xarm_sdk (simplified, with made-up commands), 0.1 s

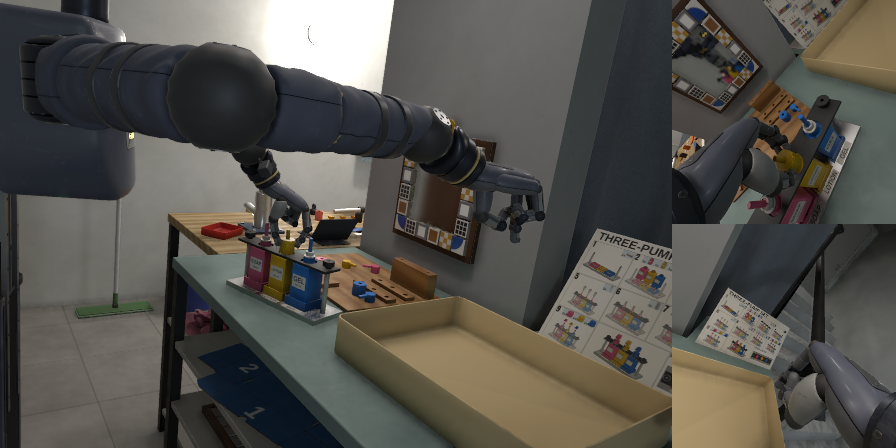R 688 -332 295, 43 1 -90, 90 -1 43, 0, tips 21 44 80, 18 47 124, 6 44 75, -10 40 66, -22 39 60. L 449 138 140, -1 1 -100, -100 -6 1, 26, tips 14 -26 124, 24 -67 125, 6 -67 125, -10 -43 56, -22 -42 51. Base. Camera 211 -1005 456, 28 93 -22, 96 -26 12
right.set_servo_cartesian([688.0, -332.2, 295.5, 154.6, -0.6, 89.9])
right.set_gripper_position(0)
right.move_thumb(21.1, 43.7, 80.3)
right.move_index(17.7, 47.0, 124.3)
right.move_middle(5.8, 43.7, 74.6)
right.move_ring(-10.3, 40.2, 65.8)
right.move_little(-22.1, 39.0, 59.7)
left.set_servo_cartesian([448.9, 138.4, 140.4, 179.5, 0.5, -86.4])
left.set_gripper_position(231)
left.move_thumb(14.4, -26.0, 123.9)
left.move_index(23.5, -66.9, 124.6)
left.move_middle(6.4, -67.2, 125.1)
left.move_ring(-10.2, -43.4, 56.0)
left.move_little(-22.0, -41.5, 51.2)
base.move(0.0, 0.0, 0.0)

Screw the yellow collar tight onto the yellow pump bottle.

right.set_servo_cartesian([688.0, -331.7, 295.9, 154.6, -0.6, 89.9])
right.move_thumb(21.1, 43.9, 80.0)
right.move_index(17.5, 47.7, 124.8)
right.move_ring(-10.3, 40.2, 65.7)
right.move_little(-22.5, 38.3, 60.0)
left.set_servo_cartesian([448.9, 139.1, 139.7, 179.7, -0.1, -111.1])
left.set_gripper_position(99)
left.move_thumb(14.1, -36.5, 121.3)
left.move_index(23.1, -63.4, 123.9)
left.move_middle(6.2, -60.9, 123.0)
left.move_ring(-10.3, -43.7, 55.6)
left.move_little(-21.2, -40.6, 52.0)
